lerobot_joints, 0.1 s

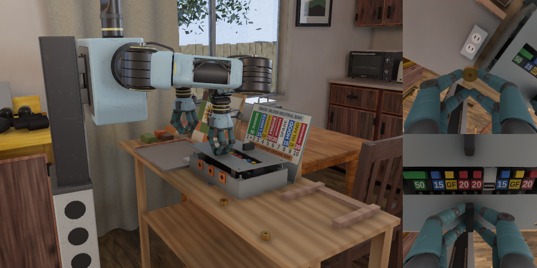R joints 85 22 -101 105 -97 78 -13, 395 -20 116, -1 0 -100, 12 -99 0, 7, tips 19 -12 130, 19 12 131, -19 11 130, -19 -12 130. L joints 72 60 -85 135 -104 89 22, 335 174 147, 0 0 -100, 61 -80 0, 20, tips 18 18 131, 19 -18 131, -19 -7 127, -19 6 127. Torso joints 744. Base. Camera -147 -1078 497, 39 88 -26, 91 -41 -2
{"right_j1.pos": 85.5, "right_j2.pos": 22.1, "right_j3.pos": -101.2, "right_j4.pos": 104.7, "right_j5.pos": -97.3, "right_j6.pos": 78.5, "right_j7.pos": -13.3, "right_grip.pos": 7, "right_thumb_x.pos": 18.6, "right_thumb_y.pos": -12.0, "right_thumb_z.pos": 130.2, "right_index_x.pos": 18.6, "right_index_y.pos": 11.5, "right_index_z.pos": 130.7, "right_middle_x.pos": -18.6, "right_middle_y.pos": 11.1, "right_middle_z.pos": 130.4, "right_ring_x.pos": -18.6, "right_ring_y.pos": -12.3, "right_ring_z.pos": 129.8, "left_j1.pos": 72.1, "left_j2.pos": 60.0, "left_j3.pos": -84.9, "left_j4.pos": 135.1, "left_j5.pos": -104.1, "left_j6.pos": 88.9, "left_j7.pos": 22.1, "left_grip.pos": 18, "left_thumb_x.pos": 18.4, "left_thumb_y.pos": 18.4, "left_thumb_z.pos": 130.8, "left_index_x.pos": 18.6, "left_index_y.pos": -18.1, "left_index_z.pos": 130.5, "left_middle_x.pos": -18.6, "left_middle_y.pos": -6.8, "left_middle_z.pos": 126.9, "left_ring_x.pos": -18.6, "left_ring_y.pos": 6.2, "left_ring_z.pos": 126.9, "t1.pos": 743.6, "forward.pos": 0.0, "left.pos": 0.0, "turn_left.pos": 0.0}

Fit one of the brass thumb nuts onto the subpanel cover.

{"right_j1.pos": 85.6, "right_j2.pos": 22.4, "right_j3.pos": -101.4, "right_j4.pos": 105.4, "right_j5.pos": -97.8, "right_j6.pos": 78.3, "right_j7.pos": -12.9, "right_grip.pos": 0, "right_thumb_x.pos": 18.6, "right_thumb_y.pos": 17.0, "right_thumb_z.pos": 112.2, "right_index_x.pos": 18.6, "right_index_y.pos": -31.1, "right_index_z.pos": 96.2, "right_middle_x.pos": -18.6, "right_middle_y.pos": -30.2, "right_middle_z.pos": 96.1, "right_ring_x.pos": -18.6, "right_ring_y.pos": 28.0, "right_ring_z.pos": 97.8, "left_j1.pos": 72.1, "left_j2.pos": 59.7, "left_j3.pos": -84.9, "left_j4.pos": 135.3, "left_j5.pos": -104.1, "left_j6.pos": 89.0, "left_j7.pos": 22.6, "left_grip.pos": 5, "left_thumb_x.pos": 18.0, "left_thumb_y.pos": 8.2, "left_thumb_z.pos": 127.7, "left_index_x.pos": 19.6, "left_index_y.pos": -2.0, "left_index_z.pos": 124.5, "left_middle_x.pos": -18.6, "left_middle_y.pos": -3.6, "left_middle_z.pos": 125.7, "left_ring_x.pos": -18.6, "left_ring_y.pos": 3.0, "left_ring_z.pos": 126.0, "t1.pos": 743.8, "forward.pos": 0.0, "left.pos": 0.0, "turn_left.pos": 0.0}
